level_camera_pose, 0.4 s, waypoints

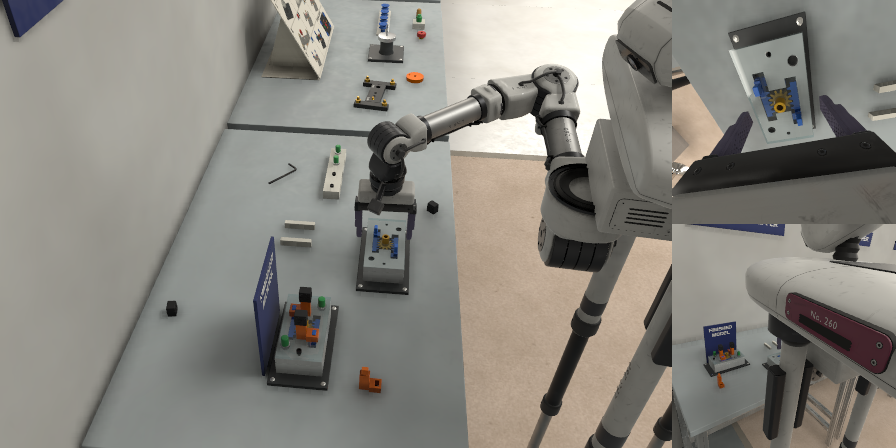R 104 873 1011, 1 100 1, -100 1 9, 94. Base. Camera 952, 0 64 76, 100 0 0
R526718503501600501400501509094 B500500500

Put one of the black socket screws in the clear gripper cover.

R511715536500600500402501482069
